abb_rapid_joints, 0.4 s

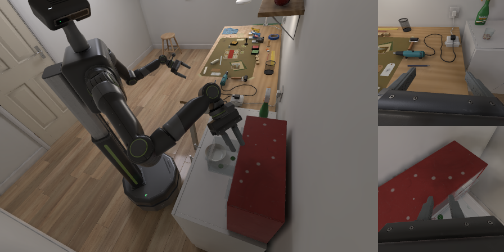R joints 15 73 101 -148 105 82, 453 -655 1140, 12 -66 -74, -98 -18 0, 33. L joints 15 24 90 61 -56 131, 621 250 950, 67 -53 -52, -67 -73 -11, 110. Torso joints 806. Camera 212 -964 1665, 18 67 -72, 90 -41 -15
T_ROB_R: MoveAbsJ [14.5,73.2,101.0,-147.6,105.3,81.6], vmax, fine, tool0;
T_ROB_R: g_MoveTo 32.9;
T_ROB_L: MoveAbsJ [14.9,24.1,90.1,60.6,-56.3,131.0], vmax, fine, tool0;
T_ROB_L: g_MoveTo 110.0;
Set_torso [806.2];

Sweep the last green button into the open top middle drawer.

T_ROB_R: MoveAbsJ [17.0,79.3,109.6,-143.3,109.0,81.9], vmax, fine, tool0;
T_ROB_R: g_MoveTo 95.2;
T_ROB_L: MoveAbsJ [15.0,24.0,90.1,60.5,-56.3,131.0], vmax, fine, tool0;
